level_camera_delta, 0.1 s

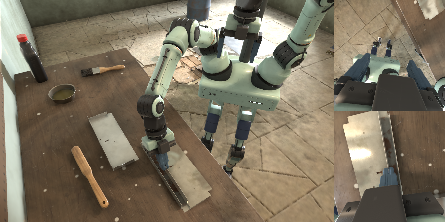R -7 671 425, 17 94 -30, -86 0 -51, 1. L 226 394 662, 0 100 0, -96 0 30, 94. Camera 1583, 0 70 71, 100 0 0

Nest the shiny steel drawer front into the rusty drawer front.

R500504500500500500499 L500500500
